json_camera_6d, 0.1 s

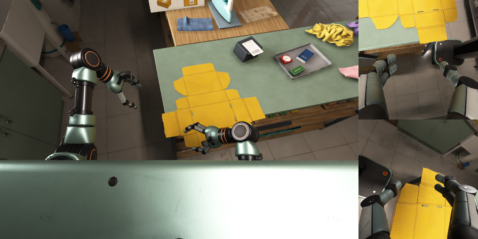R 54 86 689, -70 17 69, -34 -93 -11, 70, tips 0 -44 146, 12 43 147, -12 43 147. L -196 -107 711, 47 36 80, 0 91 -41, 90, tips 0 54 145, 12 -53 147, -12 -53 147. Base. Head 0 66. Camera 1628, 0 -41 -91
{"right": {"position": [0.054, 0.086, 0.689], "rotation": [-0.629, 0.314, -0.711, -0.339, -0.934, -0.112], "gripper": 0.070, "thumb": [0.000, -0.044, 0.146], "index": [0.012, 0.043, 0.147], "middle": [-0.012, 0.043, 0.147]}, "left": {"position": [-0.196, -0.107, 0.711], "rotation": [0.881, -0.193, -0.432, 0.000, 0.912, -0.409], "gripper": 0.090, "thumb": [0.000, 0.054, 0.145], "index": [0.012, -0.053, 0.147], "middle": [-0.012, -0.053, 0.147]}, "base": [0.000, 0.000, 0.000], "head": [0.002, 1.150]}

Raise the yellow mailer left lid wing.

{"right": {"position": [0.054, 0.087, 0.688], "rotation": [-0.630, 0.315, -0.710, -0.339, -0.934, -0.113], "gripper": 0.070, "thumb": [0.000, -0.044, 0.146], "index": [0.012, 0.043, 0.147], "middle": [-0.012, 0.043, 0.147]}, "left": {"position": [-0.196, -0.107, 0.711], "rotation": [0.881, -0.193, -0.431, -0.001, 0.912, -0.409], "gripper": 0.090, "thumb": [0.000, 0.054, 0.145], "index": [0.012, -0.053, 0.147], "middle": [-0.012, -0.053, 0.147]}, "base": [0.009, -0.026, 0.079], "head": [0.004, 1.150]}
